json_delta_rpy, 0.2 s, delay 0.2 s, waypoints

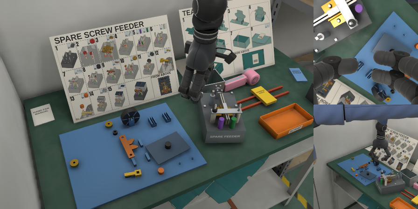R 633 -323 193, 0 1 -100, -27 96 1, 19, tips 0 -22 159, 15 20 160, -15 20 160. Base. Camera 268 198 734, 52 -51 -69, -69 -72 0

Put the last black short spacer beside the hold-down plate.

{"arm": {"position": {"x": 69.5, "y": 71.9, "z": 0.0}, "rotation": {"roll": -0.6, "pitch": 0.3, "yaw": -16.1}, "thumb": {"thumb_x": 0.0, "thumb_y": 0.1, "thumb_z": 0.0}, "index": {"index_x": 0.0, "index_y": -0.8, "index_z": 0.0}, "middle": {"middle_x": 0.0, "middle_y": -0.1, "middle_z": -0.1}}, "base": {"forward": 0.1, "left": 0.0, "turn_left": 0.0}}
